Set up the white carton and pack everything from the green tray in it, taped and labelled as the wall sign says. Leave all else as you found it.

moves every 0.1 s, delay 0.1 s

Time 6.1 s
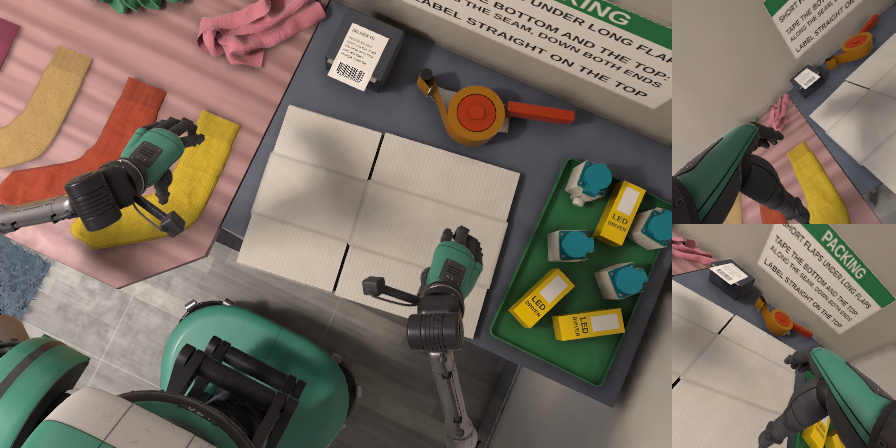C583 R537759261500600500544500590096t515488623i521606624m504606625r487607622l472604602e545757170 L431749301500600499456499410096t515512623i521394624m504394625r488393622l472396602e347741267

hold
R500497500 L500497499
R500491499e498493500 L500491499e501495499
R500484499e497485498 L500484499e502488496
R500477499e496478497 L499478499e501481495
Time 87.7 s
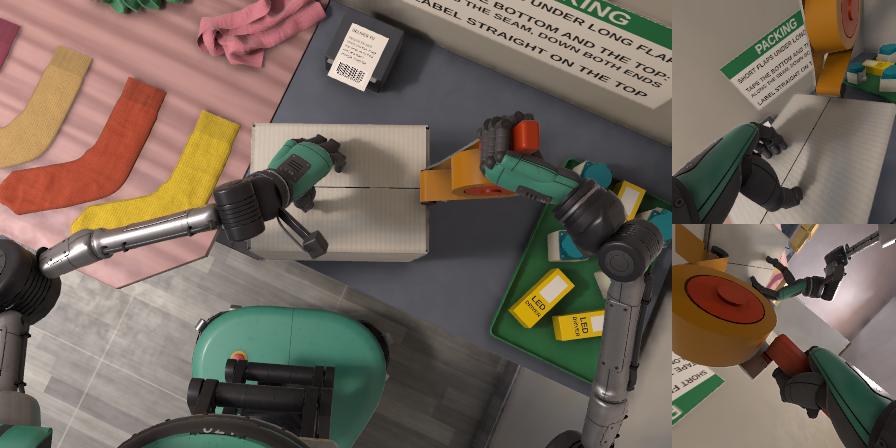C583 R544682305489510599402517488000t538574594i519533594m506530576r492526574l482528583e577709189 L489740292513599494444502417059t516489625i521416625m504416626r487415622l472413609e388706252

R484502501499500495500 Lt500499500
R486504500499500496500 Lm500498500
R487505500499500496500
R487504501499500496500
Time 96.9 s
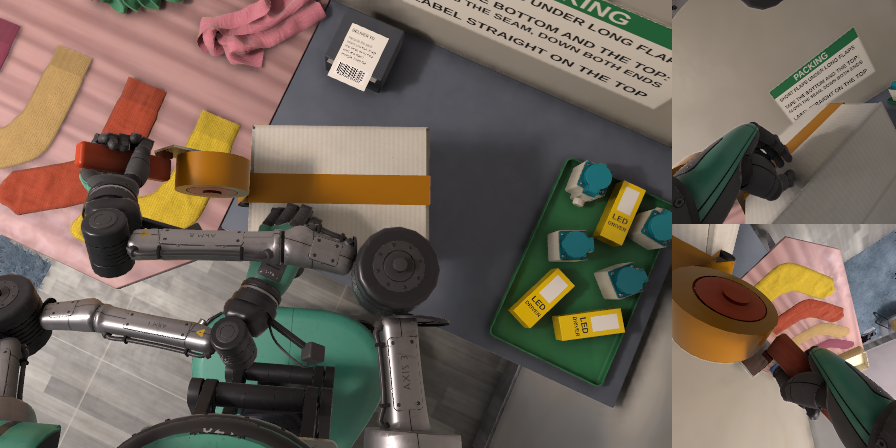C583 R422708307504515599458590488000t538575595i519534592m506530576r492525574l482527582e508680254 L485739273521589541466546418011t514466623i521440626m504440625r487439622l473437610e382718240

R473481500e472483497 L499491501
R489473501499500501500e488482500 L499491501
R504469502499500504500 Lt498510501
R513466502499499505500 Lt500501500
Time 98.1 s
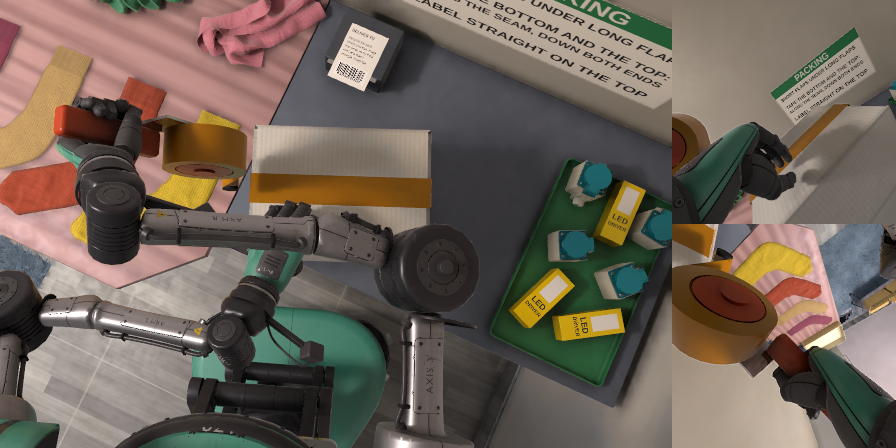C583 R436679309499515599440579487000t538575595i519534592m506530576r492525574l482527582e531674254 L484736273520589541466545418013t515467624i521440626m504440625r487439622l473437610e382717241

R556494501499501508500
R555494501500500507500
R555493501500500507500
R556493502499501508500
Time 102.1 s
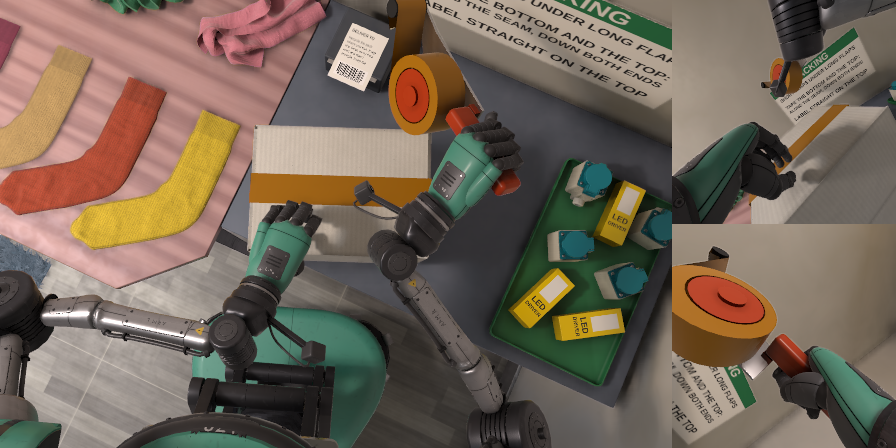C583 R555701299582543538511423563000t538574595i518534592m506530576r492525574l482527582e557729198 L484736273520589541466545418013t515467624i521440626m504440625r487439622l473437610e382717241

R515526480505510517500
R514527478505510517500
R513530476505511517500
R511531474505511517500
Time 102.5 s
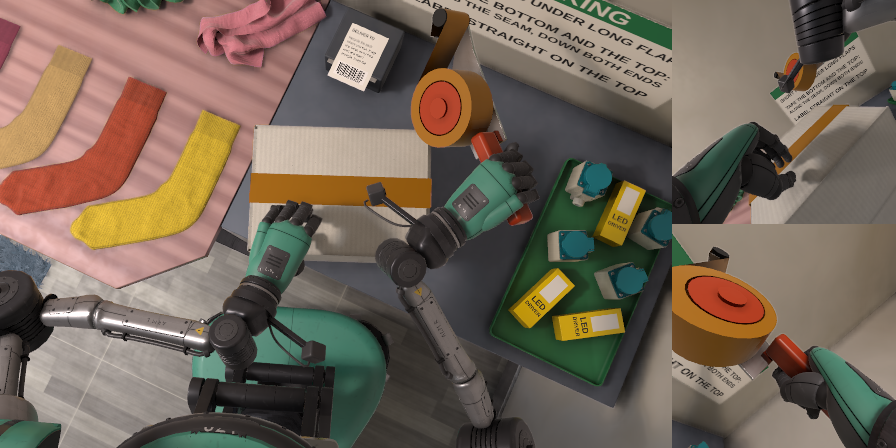C583 R562715289573561530541426553000t538574595i518534592m506530576r492525574l482527582e552733188 L484736273520589541466545418013t515467624i521440626m504440625r487439622l473437610e382717241

R509532472505510517500
R507535469504510517500e489506472
R505537467504511517500e488505470
R502538466503511516500e484505468
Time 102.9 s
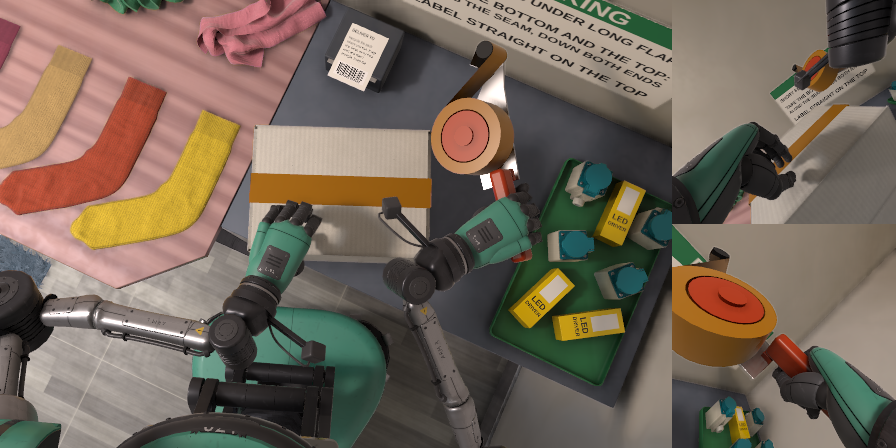C583 R566730276561576523565436541000t538574595i518534592m506530576r492525574l482527582e547736176 L484736273520589541466545418013t515467624i521440626m504440625r487439622l473437610e382717241

R500539464503511516500e482503466 L498498503500500499500
R497540463503511515500e482500465 L488492517498503495500
R494539463503510515500e482498464 L478486531496506490500
R491538463502509514500e481496465 L468485536495507486500
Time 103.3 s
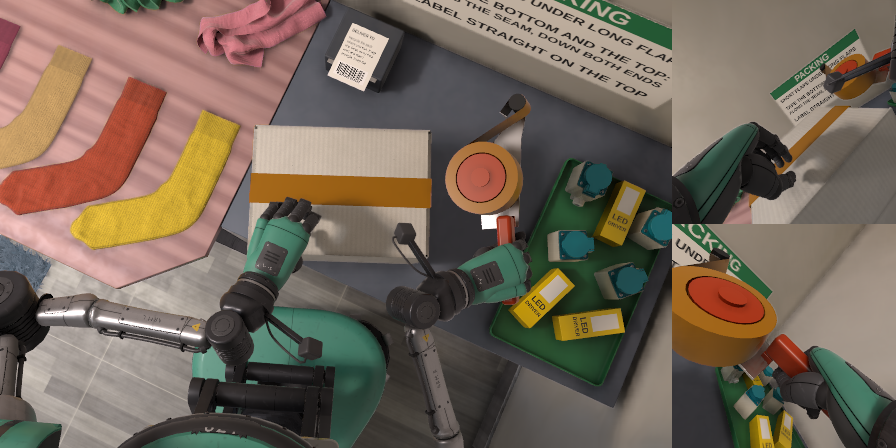C583 R565748261546587517583451528000t538574595i518534592m506530576r492525574l482527582e540736161 L482734278525589538466545418013t515467624i521440626m504440625r487439622l473437610e374713240

R489538463501509513500e481494465 L462489533495507485500
R487537462501509511500e481491467 L458495527496506484500
R486537462501509511500e481489468 L457502522496504484500
R485537462501508511500e482488469 L457511516496502483500
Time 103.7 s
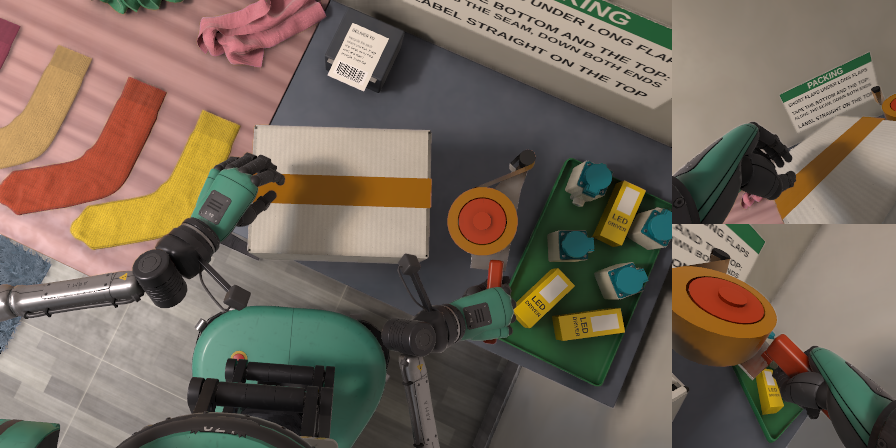C583 R561763247533593513592465517000t538574595i518534592m506530576r492525574l482527582e534734151 L468730289545584530468546417013t515467624i521440626m504440625r487439622l473437610e357704233

R484536463501508510500e490486472 L459518511497501483500
R483532466501507508500e494486477 L465525505499500485500
R484528470500506507500e492487480 L473527501500499486500
R485527473500505506500e495489484 L481530497500498487500
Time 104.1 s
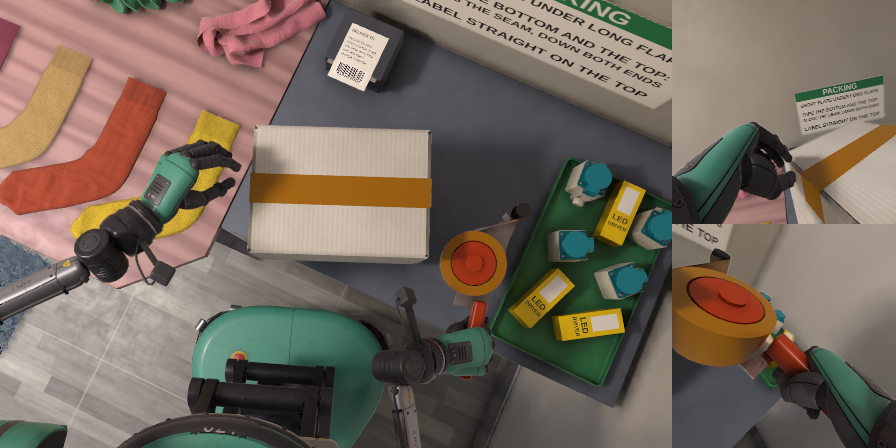C583 R554779231521597510597478506000t538574595i518534592m506530576r492525574l482527582e529728140 L452737294564572526478549416013t515467624i521440626m504440625r487439622l473437610e345702217

R486525475501505505500e505490488 L488533495500497488500
R487525477501504505500e505491490 L493537495501496489500
R492525485501503504500e500496495 L500541494502494488500
R496525494e497501502 L507545493503493488500
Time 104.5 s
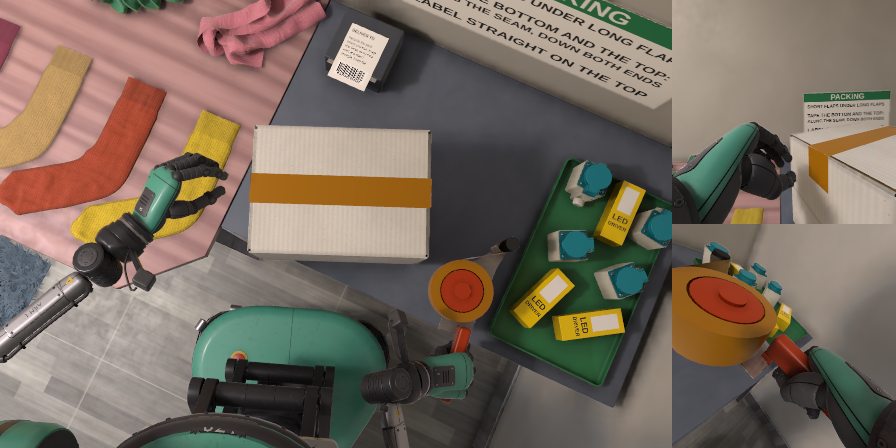C583 R547793219513599507599487499000t538574595i518534592m506530576r492525574l482527582e528724134 L447752292576558528490553416013t515467624i521440626m504440625r487439622l473437610e358726192

R500517499e499503503 L509535494502494492500
R501507500 L506515497
R500500500 L502502500500499499500
R499497501
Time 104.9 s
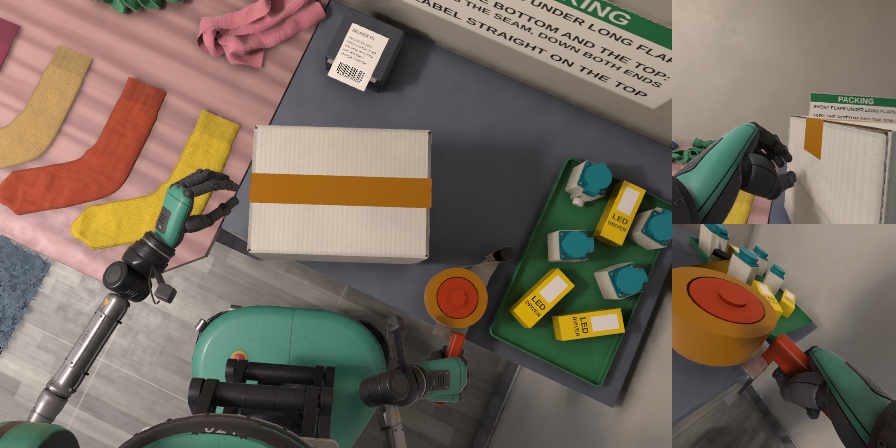C583 R547800218512599507599488498000t538574595i518534592m506530576r492525574l482527582e528726136 L451763289580550534501556417013t515467624i521440626m504440625r487439622l473437610e374736182

hold
hold
R500499500502500499500
R501499500503500499500 L500499499
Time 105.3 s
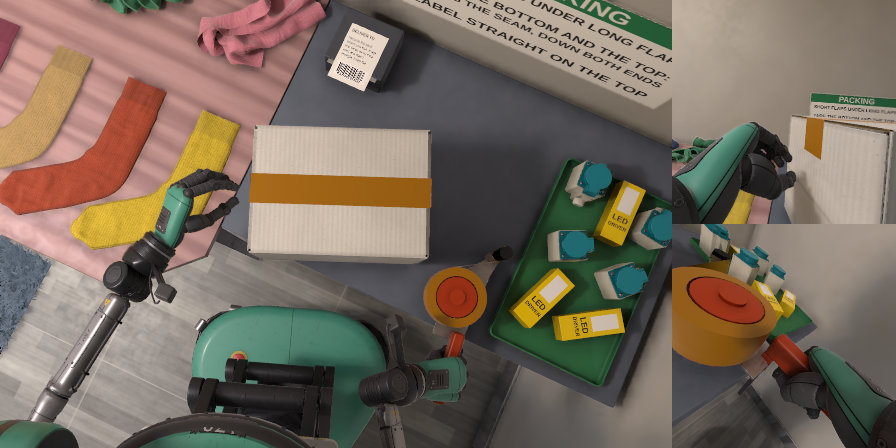C583 R547799218512599507599488498000t538574595i518534592m506530576r492525574l482527582e528726136 L450763290580549534501556417013t515467624i521440626m504440625r487439622l473437610e374736182

hold
hold
R499505499
R498511499
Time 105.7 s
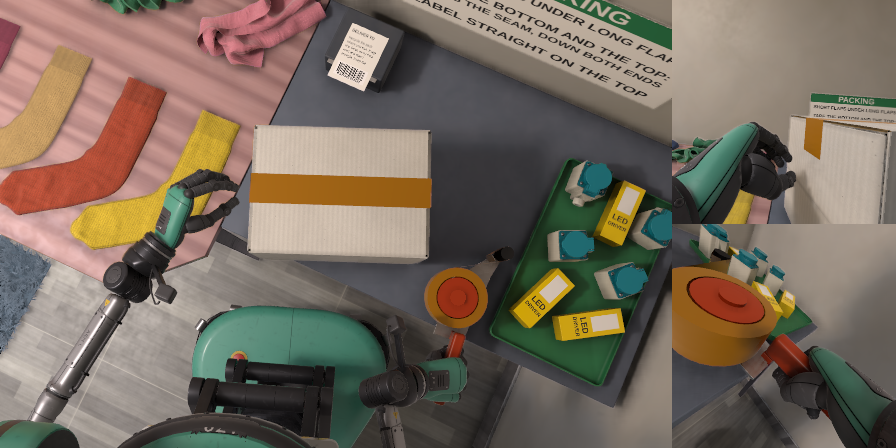C583 R547799218513599509599487498000t538574595i518534592m506530576r492525574l482527582e528726135 L450762289580549534501556417013t515467624i521440626m504440625r487439622l473437610e374736182

R498513499
R499510500502501501500
R499508500
R500505500
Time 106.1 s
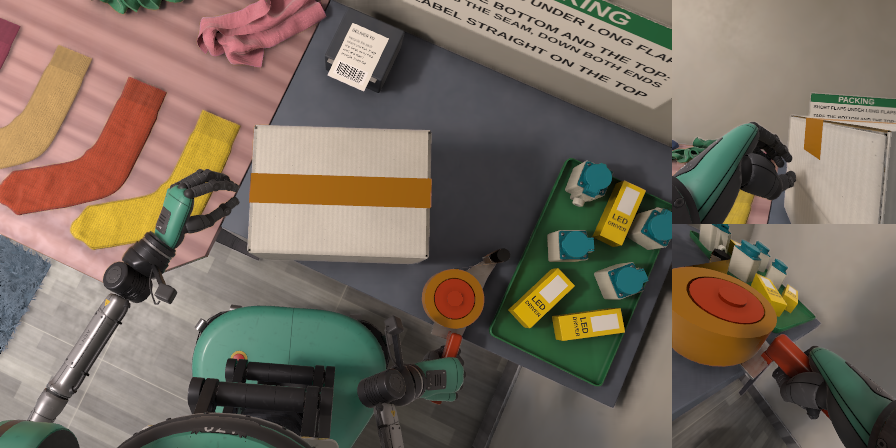C583 R546805218512599509599488497000t538574595i518534592m506530576r492525574l482527582e527727137 L451762289580549534501556417013t515467624i521440626m504440625r487439622l473437610e374736182

R500502499
hold
R499499500
hold
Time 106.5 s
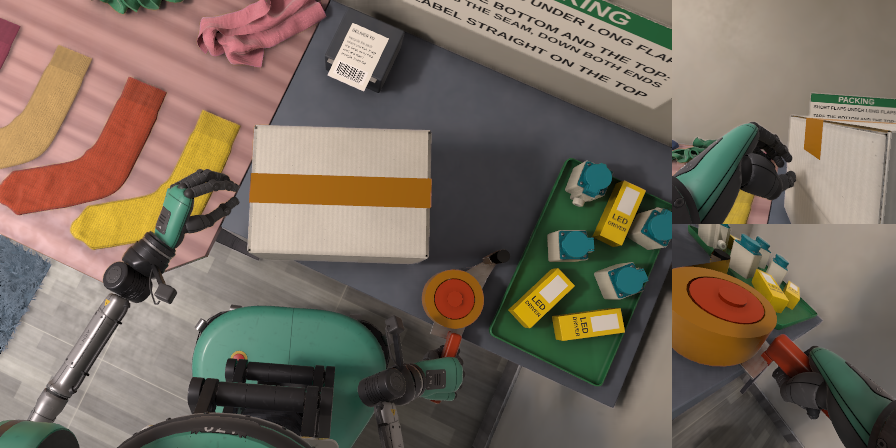C583 R546807218512599509599489497000t538574595i518534592m506530576r492525574l482527582e527727137 L451762289580549534501556417013t515467624i521440626m504440625r487439622l473437610e374736182

R500499500500500500500t498511488i499498498m500501498r500500498l502499498 L500500500
Rt499504496i500499499m500500499r500500499l501500499
Rt500499500i500501500m500501500r500501500l500501500
Rt500499500m500501500r499501500l499501500
